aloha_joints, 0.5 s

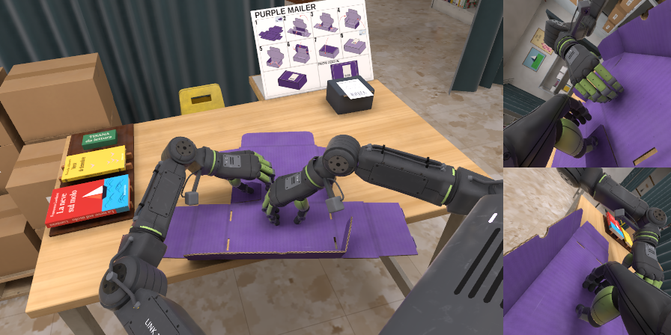R joints 88 3 -82 71 93 -60 -22, 497 152 818, 11 0 -99, 6 100 1, 32, tips 15 23 124, 21 69 125, 4 70 125, -13 71 122, -27 73 109. L joints 69 43 -51 64 119 -76 -84, 589 217 835, 29 -35 -89, 6 94 -35, 31, tips 15 -24 125, 21 -70 125, 4 -70 125, -12 -71 122, -27 -73 110. Torso joints 226. Base. Camera -73 186 1461, 76 5 -64, 1 -100 -6
[1.210, 0.759, -0.889, 1.121, 2.071, -1.329, -1.460, 0.32, 0.015, -0.024, 0.125, 0.021, -0.070, 0.125, 0.004, -0.070, 0.125, -0.012, -0.071, 0.122, -0.027, -0.073, 0.110, 1.540, 0.053, -1.429, 1.246, 1.627, -1.042, -0.388, 0.33, 0.015, 0.023, 0.124, 0.021, 0.069, 0.125, 0.004, 0.070, 0.125, -0.013, 0.071, 0.122, -0.027, 0.073, 0.109, 0.226, 0.000, 0.000, 0.000]

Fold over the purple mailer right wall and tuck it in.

[1.438, 0.772, -1.029, 1.040, 1.883, -1.501, -1.387, 0.33, 0.015, -0.023, 0.125, 0.020, -0.070, 0.125, 0.004, -0.070, 0.125, -0.013, -0.071, 0.122, -0.027, -0.073, 0.110, 1.517, 0.050, -1.439, 1.234, 1.626, -1.038, -0.410, 0.34, 0.015, 0.024, 0.125, 0.022, 0.074, 0.126, 0.004, 0.070, 0.125, -0.012, 0.070, 0.122, -0.027, 0.073, 0.109, 0.227, 0.000, 0.000, 0.000]
